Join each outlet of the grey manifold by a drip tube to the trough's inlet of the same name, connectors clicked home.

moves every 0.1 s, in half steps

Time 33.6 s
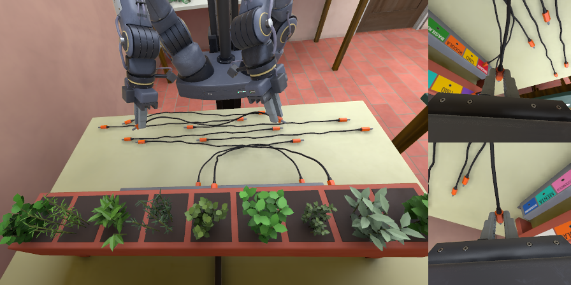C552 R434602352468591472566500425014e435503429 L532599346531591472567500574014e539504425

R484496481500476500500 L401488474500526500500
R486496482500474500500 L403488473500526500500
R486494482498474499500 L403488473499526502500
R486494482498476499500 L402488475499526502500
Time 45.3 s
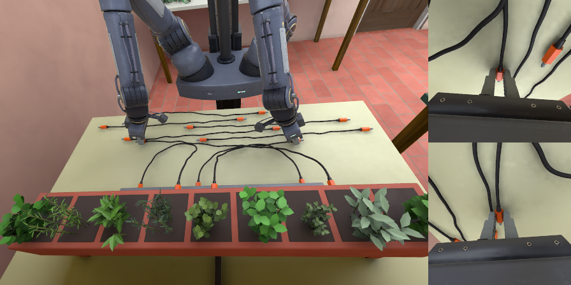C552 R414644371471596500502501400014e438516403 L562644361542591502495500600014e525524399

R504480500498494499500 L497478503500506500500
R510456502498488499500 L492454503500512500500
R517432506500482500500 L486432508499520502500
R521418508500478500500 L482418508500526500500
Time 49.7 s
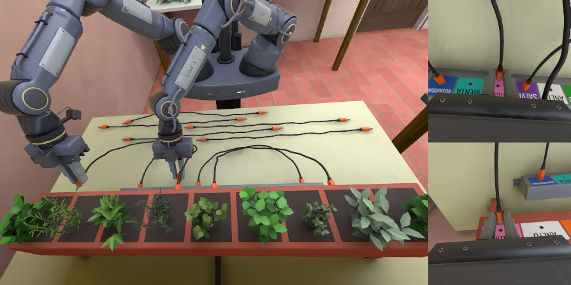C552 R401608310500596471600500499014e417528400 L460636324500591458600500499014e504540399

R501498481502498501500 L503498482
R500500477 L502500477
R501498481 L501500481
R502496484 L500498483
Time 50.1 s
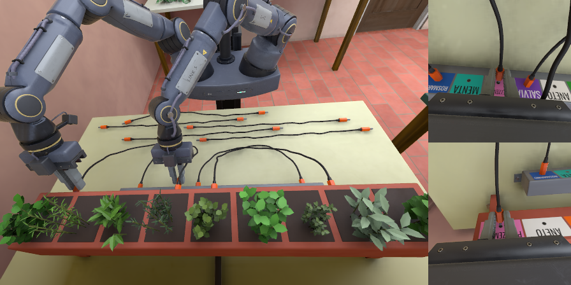C552 R401608305500596472600500500014e417532396 L460636320499591458600500498014e505543396

R502496484 L502496484
hold
hold
R503496482493500502500 L503496480493500502500
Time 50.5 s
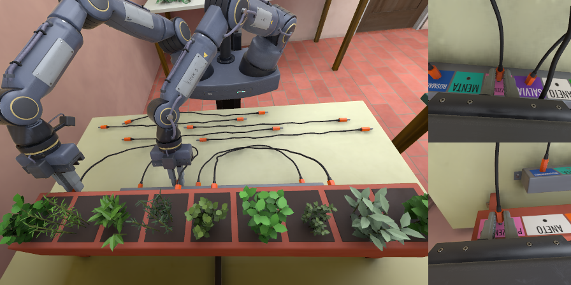C552 R401608304500596473600500500014e418534394 L460636318499591459600500498014e505545395

R506494468489500500500 L505494465491500501500
R506494462489500500500 L507492460491500501500
R508492456487500501500 L507492453489500502500
R506492457 L507492453
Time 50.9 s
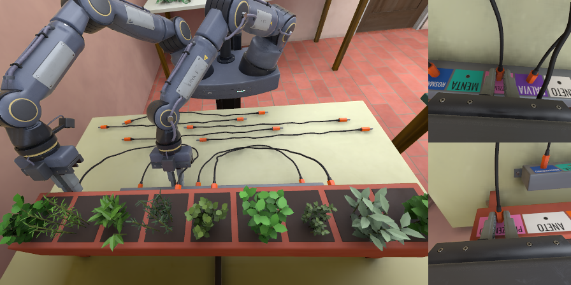C552 R401608302500596472600500500014e418536392 L460636316499591458600500498014e505547393

hold
hold
R507492466
R507492471 L507492466
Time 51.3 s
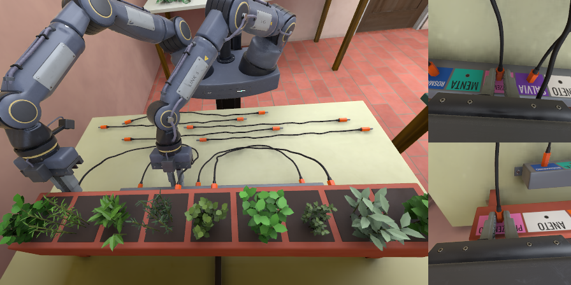C552 R401608301499596472600500500014e419537391 L460636316499591458600500498014e505547393

R504496489496500500500 L503494486496500500500
R501498509503500499500 L501496509502500501500
R501498513503500499500 L499496513
L502496511503500499500
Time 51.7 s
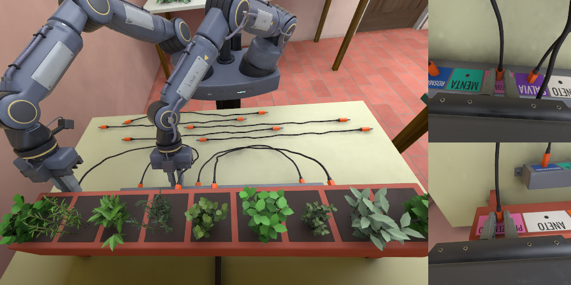C552 R401608301499596472600501500014e418534393 L460636316499591458600500498014e506545394

hold
hold
R505498504503500499510 L504496506502500501510
R506498502 L503496503
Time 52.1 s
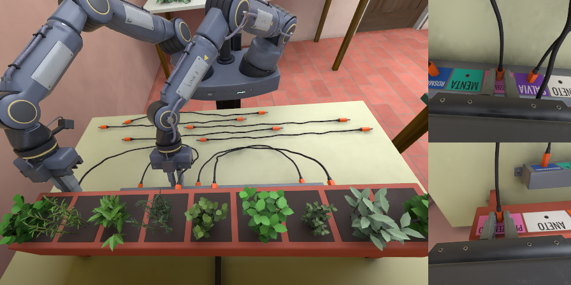C552 R401608301500596473600500500014e418534393 L460636316499591459600500497014e506545394

L503496503
hold
R501498503
L502500501
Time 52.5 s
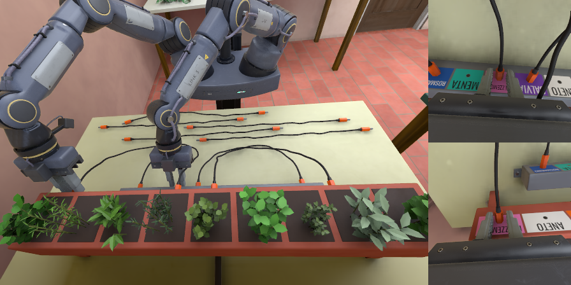C552 R401608302500596473600500500024e419535393 L460635316499591459600500497024e506545394

hold
hold
hold
R501488513499502502500 L502476518500498500500
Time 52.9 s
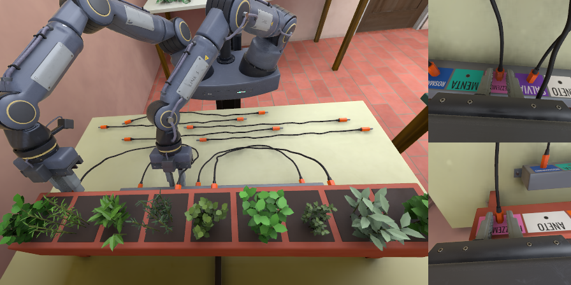C552 R401608302500596474600500500024e418535393 L460635316499591459600500498024e506546393

R501478524499506502500 L501452530500494500500
R504468529498512499500 L504430540500486500500
R506468530498518499500 L511420543500480500500
R513468533497522501500 L526418544498478499500e517440539
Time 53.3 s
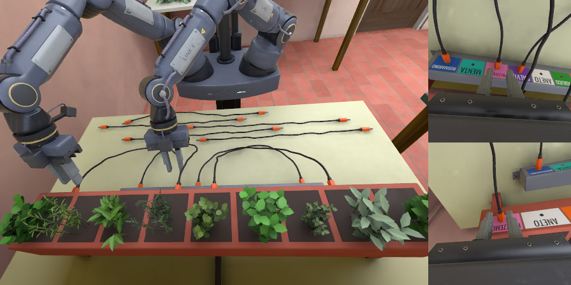C552 R401602308497596472599500489024e419528398 L461620325503591459600500509024e506535401

R522470538497524501500 L544422547500476500500e525436540
R531480542497522501500 L564440546500476500500e531440542
R537492542497522501500 L580460542500476500500
R542502540497522501500 L591480535500476500500
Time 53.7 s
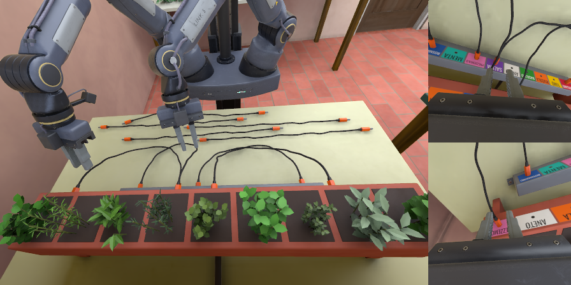C552 R407599315492595471597500474024e424519406 L473609333510591460597501525024e514521410

R545508539498522499500 L596494529500476500500
R546512537500522500500 L601504526501476498500
R545514534499522502500 L600508524501476498500
R546516535497522501500 L600510524500476500500
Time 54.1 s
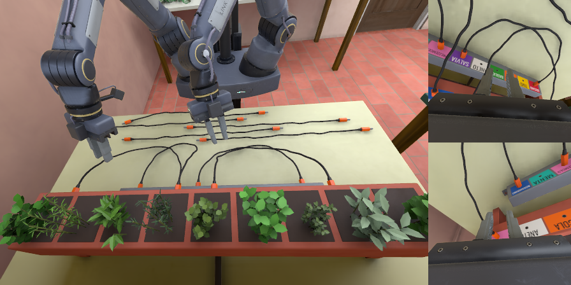C552 R418602324486595472590500456024e430513411 L497610339518591463590500544024e521513416

R546516535497522501500 L598510525500478500500
R546514535497522501500 L599510526500478500500
R545514534497522501500 L598510523500476500500
R545516534499522502500e526490506 L598510523501476498500
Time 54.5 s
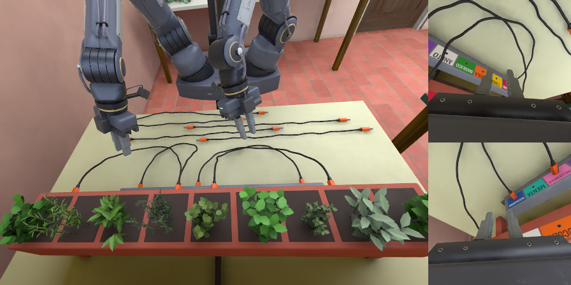C552 R427606331480594473581500442024e436510414 L519613345524591466581501559024e528509419

R546516535499524502500 L600510524501476498500
R546516535497524501500 L600510524500476500500
R546516535497522501500 L600510524500476500500
R546516535499522502500 L599510526500476500500
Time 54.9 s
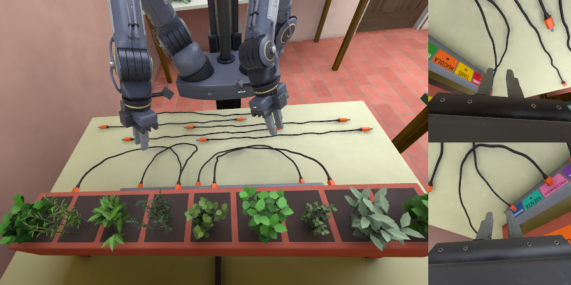C552 R436610338476594475571500430024e443508415 L538615349529591471570500571024e535506421

R545516534499522502500 L598510525500478500500
R545516534499522502500 L596510522499478497500
R545516534499522502500 L598510525499476497500
R545516534499522502500 L596510524500476500500
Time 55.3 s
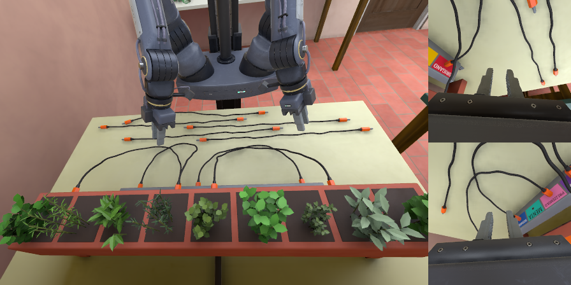C552 R447614346470593480556500417024e452507415 L562618355535591477555500584024e540505420

R545516534499522502500 L596510522500478500500
R545516534497522501500 L598510523500478500500
R544516536497522501500 L600510524500476500500
R544516536499522502500 L599510526501476498500
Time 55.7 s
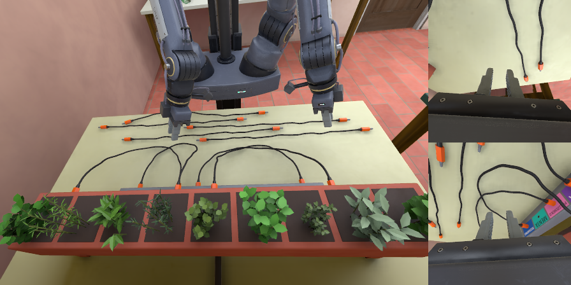C552 R457618353465592484542500409024e461507416 L584620360538591484539500592024e548506417

R545516534499524502500 L598510525499476497500
R545518534499524502500 L596510522498476499500
R545520534499522502500 L595512522500478500500
R546524537499522502500 L598518525500476500500
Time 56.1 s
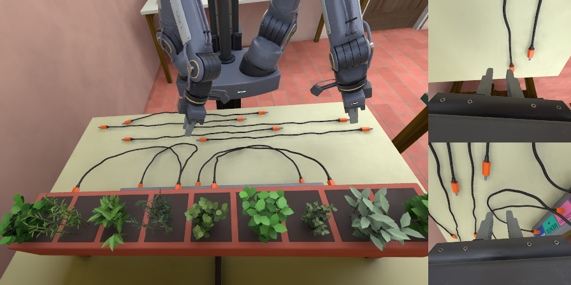C552 R467622361461592490525500403024e471509416 L606623364540591491522500597024e556508413

R543530534501522503500 L592524523500476500500
R539538532501522503500 L582534521501478498500
R536546529499522502500 L568540518501478498500e536534456
R526544521499522502500 L546540514498476499500
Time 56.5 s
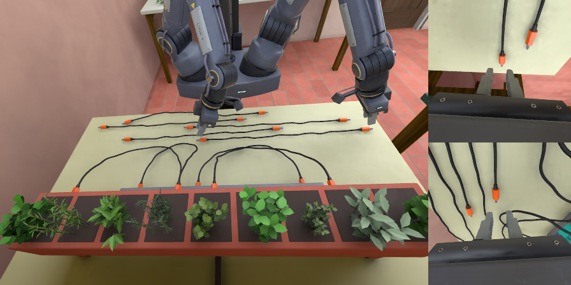C552 R475631367458591497508500400024e483514414 L623632369542591498504500600024e565514404

R518538515499520502500 L527536508498478499500
R505522508500512500500 L509520504500488500500
L499504502500496500500
hold
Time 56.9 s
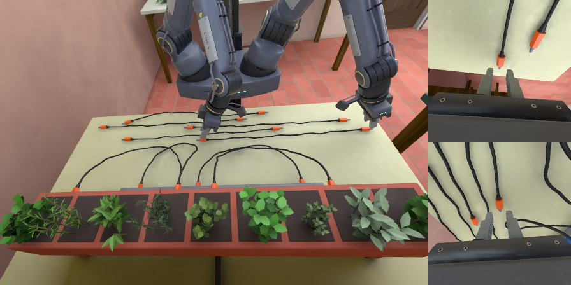C552 R477635368457590500501500400024e487518411 L625636369542591501496500600024e567518399

R499498502
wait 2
R497500501 L497498501
R495500502 L496496500
hold
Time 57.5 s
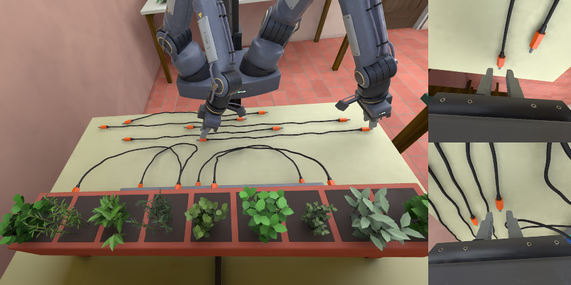C552 R477635368457590500501500400024e487518411 L625635369542591501496500600024e566518399

hold
hold
R497510501 L497510503501502498500
R497524501 L499522504501504498500
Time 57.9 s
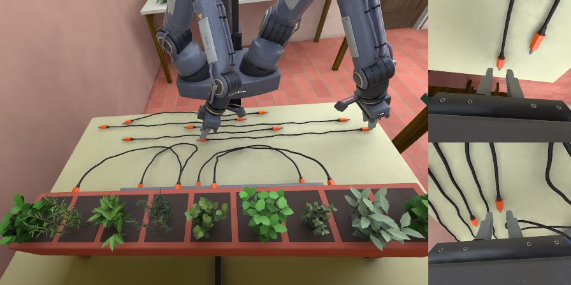C552 R476637368457590500501500400024e487518411 L624637369542591501497500600024e566519398

R498530499 L499528502500506500500
R499528502 L499526502
R499524502498498499500e504514484 L497524501
R497522503e503514486 L497522501
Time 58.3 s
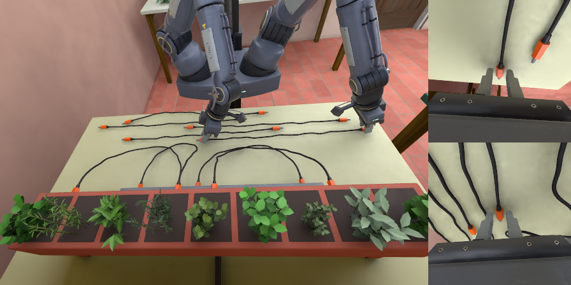C552 R476643368457590499502500400024e490522407 L625643369542591500499500600024e566523394

R497514501 L497512501
L499502502500502500500
hold
R499498504500500500476 L497498501500500500476
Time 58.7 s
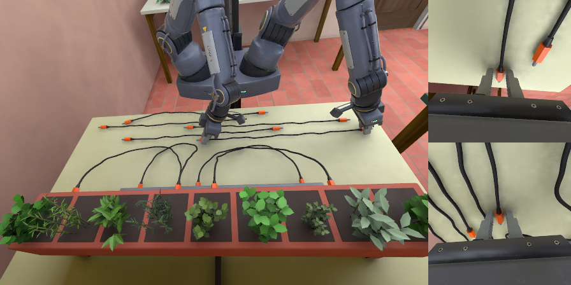C552 R476644368457590499502500400024e490523407 L625644369542591500500500600024e567524393

L497498501
R497498501
hold
hold
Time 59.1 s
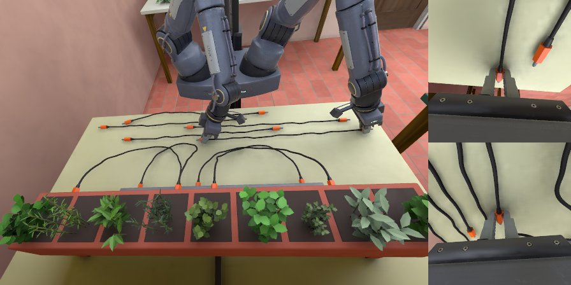C552 R476644368457590499502500400014e490523407 L625644369542591500500500600014e567524393

hold
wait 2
R504478501500494500500 L494476500498508499500
R509456499500486500500 L488454498498516499500
R511432498500474500500 L482430497500526500500
